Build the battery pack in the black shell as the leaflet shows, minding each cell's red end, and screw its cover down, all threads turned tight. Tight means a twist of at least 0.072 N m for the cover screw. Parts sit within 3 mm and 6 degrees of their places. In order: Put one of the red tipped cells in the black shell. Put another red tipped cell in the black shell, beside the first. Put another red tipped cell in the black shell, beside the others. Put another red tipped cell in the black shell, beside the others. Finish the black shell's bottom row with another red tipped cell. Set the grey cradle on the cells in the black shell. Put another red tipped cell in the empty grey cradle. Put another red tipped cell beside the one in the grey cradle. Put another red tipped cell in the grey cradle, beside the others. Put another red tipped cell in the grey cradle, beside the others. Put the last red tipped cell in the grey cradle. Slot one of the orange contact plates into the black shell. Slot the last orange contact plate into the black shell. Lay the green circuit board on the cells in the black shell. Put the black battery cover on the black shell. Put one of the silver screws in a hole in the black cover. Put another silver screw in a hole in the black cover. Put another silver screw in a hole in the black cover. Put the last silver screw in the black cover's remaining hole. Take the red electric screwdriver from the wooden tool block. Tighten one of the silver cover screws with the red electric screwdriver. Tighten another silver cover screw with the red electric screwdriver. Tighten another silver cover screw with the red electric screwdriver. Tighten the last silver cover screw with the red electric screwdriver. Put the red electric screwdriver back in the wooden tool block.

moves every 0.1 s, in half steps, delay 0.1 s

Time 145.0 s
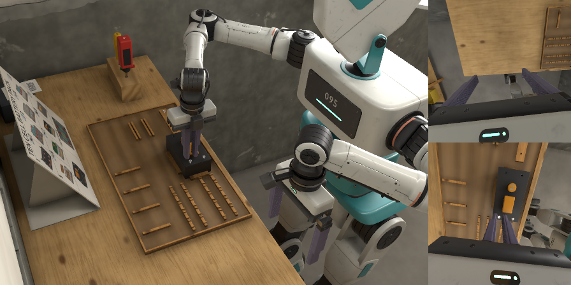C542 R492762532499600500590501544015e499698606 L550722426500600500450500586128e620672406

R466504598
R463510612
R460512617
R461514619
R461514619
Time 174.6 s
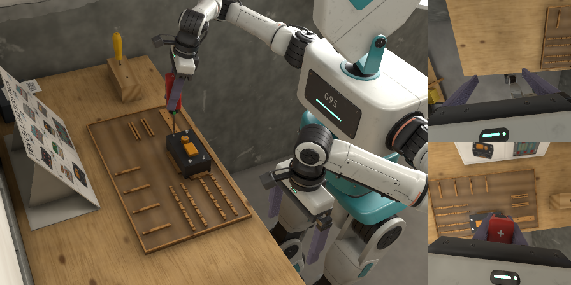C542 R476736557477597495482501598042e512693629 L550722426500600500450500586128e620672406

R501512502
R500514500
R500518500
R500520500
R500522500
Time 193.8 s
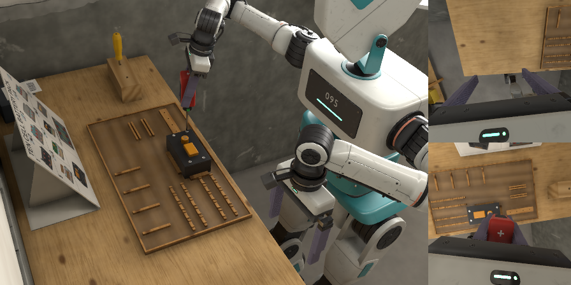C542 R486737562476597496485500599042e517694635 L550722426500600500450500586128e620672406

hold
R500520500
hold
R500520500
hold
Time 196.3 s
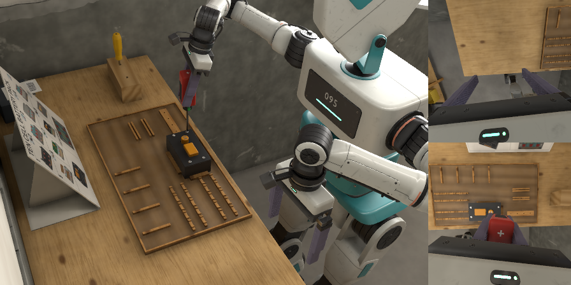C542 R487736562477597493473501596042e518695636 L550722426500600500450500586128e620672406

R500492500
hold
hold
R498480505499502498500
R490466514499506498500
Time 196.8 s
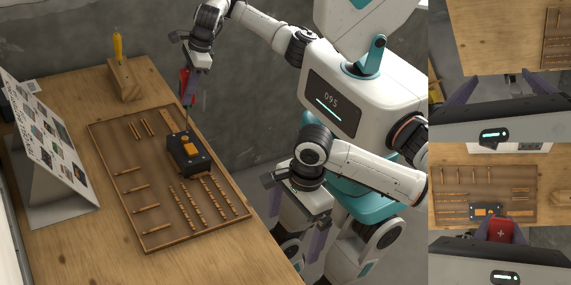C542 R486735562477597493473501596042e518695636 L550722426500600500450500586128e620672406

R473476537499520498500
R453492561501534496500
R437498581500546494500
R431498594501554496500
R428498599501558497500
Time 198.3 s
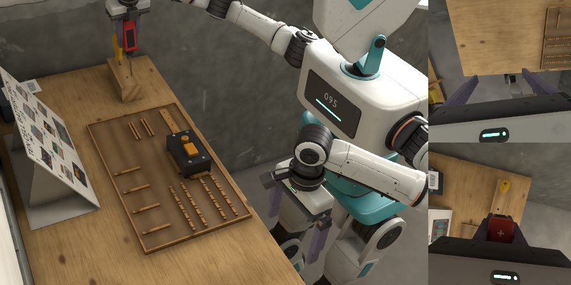C542 R436731630490598519588500547042e513692630 L550722426500600500450500586128e620672406

R486516515503510503500
R495512504
hold
hold
R500496500
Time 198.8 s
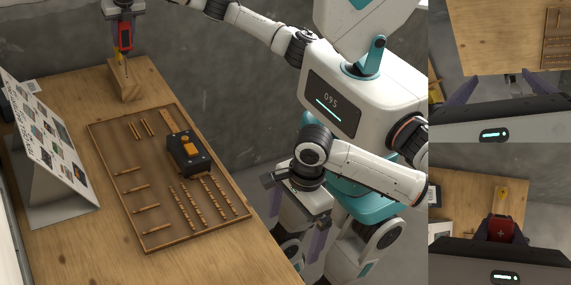C542 R433733634490597521591500541042e511692627 L550722426500600500450500586128e620672406

hold
R500500500
R500510500
R501524502498500501500
R501538502
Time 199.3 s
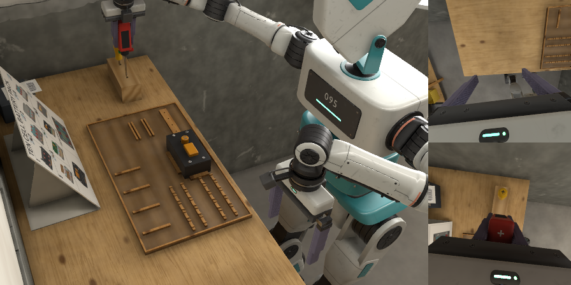C542 R433735634490597521591501541042e511692627 L550722426500600500450500586128e620672406

R502548499
R501552497
R499552498
R499540498
R499524498
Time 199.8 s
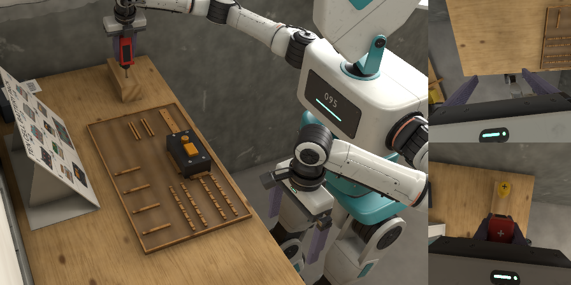C542 R433749635490597521591501541042e513697631 L550722426500600500450500586128e620672406

R501508497
R501500497
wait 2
R500500500498500501516
hold
R499498498
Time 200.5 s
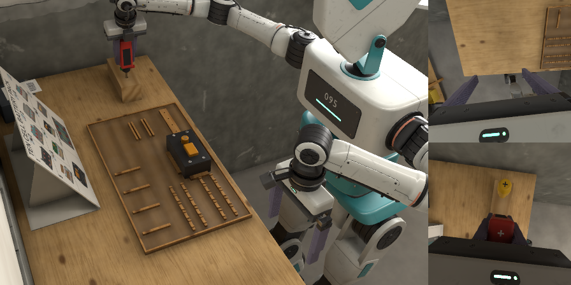C542 R433752635490597521591501541042e514698632 L550722426500600500450500586128e620672406

hold
hold
hold
R502488499
R504468494
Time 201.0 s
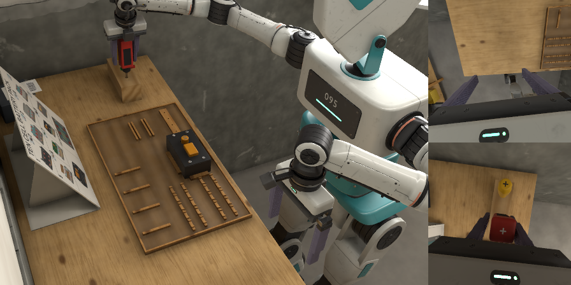C542 R433751634489597520591501541058e514698631 L550722426500600500450500586128e620672406

R506442487e498478494
R509420482
R510408480
R511406482
R509420484
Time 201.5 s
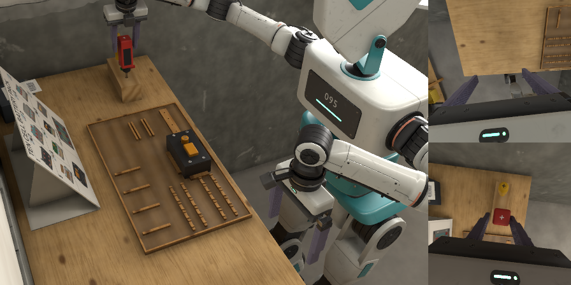C542 R435737631489597520591502541058e512692629 L550722426500600500450500586128e620672406

R506444487
R504468492
R501488497
R500498500
hold
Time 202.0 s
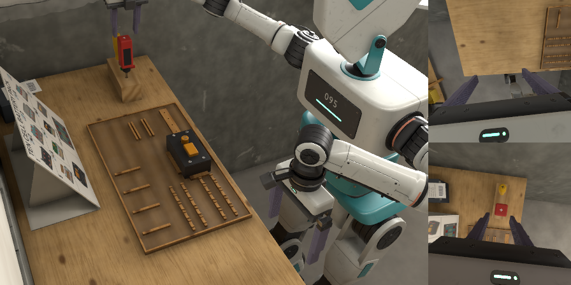C542 R436720628489597520591502541058e510687625 L550722426500600500450500586128e620672406

hold
hold
R500500500
hold
hold
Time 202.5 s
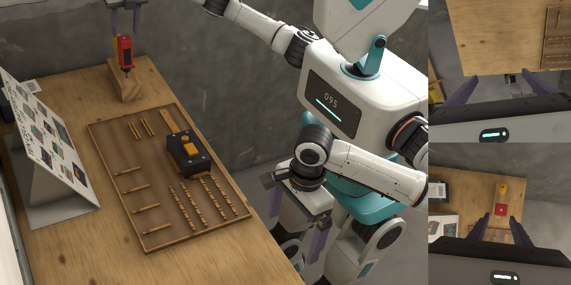C542 R436720628489597520591501541058e510687625 L550722426500600500450500586128e620672406

hold
hold
hold
hold
hold
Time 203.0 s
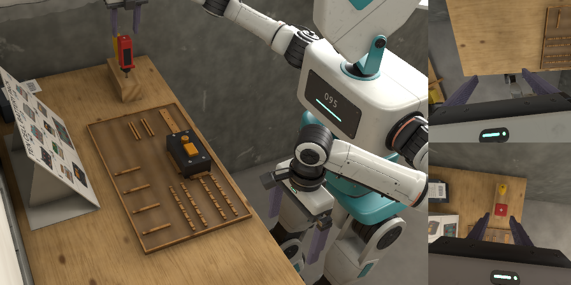C542 R436720628489597520591501541058e510687625 L550722426500600500450500586128e620672406

done
